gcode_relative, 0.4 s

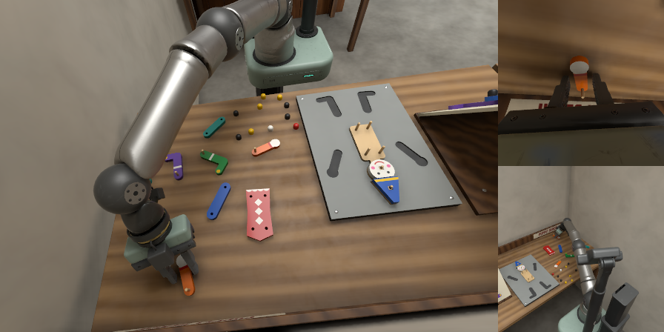R 786 -301 20, 45 14 -88, -28 96 0, 36. Camera 853 -127 517, -51 -3 -86, 10 99 -9

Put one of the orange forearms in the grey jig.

G91 G1 X0.0 Y0.4 Z1.8 A0.0 B0.0 C0.0 S0.0
